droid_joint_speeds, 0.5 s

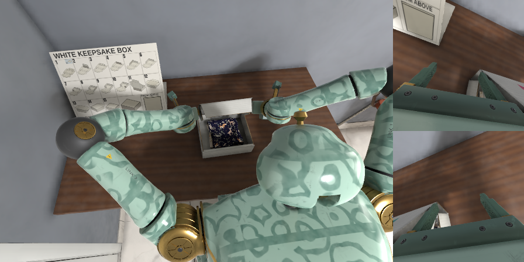R joints 147 22 -131 123 -139 68 100, 590 -111 80, 67 -1 -75, -10 -99 -8, 96. L joints 153 39 -140 127 -136 59 88, 586 205 81, 62 -1 -78, 9 -99 8, 96. Torso joints 139. Base. Camera 108 194 764, 50 -4 -87, -13 -99 -2

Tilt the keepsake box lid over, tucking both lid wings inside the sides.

[-0.06, 0.09, 0.12, -0.19, 0.54, -0.09, -0.54, 0.11, -0.08, 0.06, 0.15, -0.19, 0.53, 0.03, -0.58, 0.11, 0.000, 0.000, 0.000, 0.000]
